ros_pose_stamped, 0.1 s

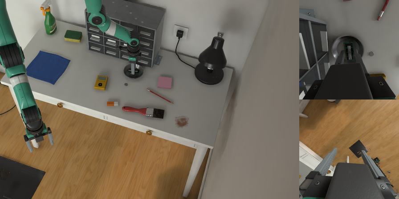R 411 -202 147, 0 0 -100, 0 -100 0, 80. L 75 401 38, 1 4 -100, 83 -55 -1, 29. Base. Camera 1319 -216 1619, -52 31 -80, 43 90 7
right_pose: {position: {x: 0.4114, y: -0.2017, z: 0.1470}, orientation: {x: 1.000, y: 0.000, z: 0.000, w: 0.000}}
right_gripper: {position: 0.0800}
left_pose: {position: {x: 0.0746, y: 0.4007, z: 0.0378}, orientation: {x: -0.882, y: -0.472, z: -0.012, w: 0.014}}
left_gripper: {position: 0.0290}
base: {forward: 0.0000, left: 0.0000, turn_left: 0.000}

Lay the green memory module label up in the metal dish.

right_pose: {position: {x: 0.4115, y: -0.2016, z: 0.1471}, orientation: {x: 1.000, y: 0.000, z: 0.000, w: 0.000}}
left_pose: {position: {x: 0.0737, y: 0.4012, z: 0.0328}, orientation: {x: -0.882, y: -0.472, z: -0.004, w: 0.003}}
left_gripper: {position: 0.0237}
base: {forward: -0.0002, left: 0.0001, turn_left: 0.000}
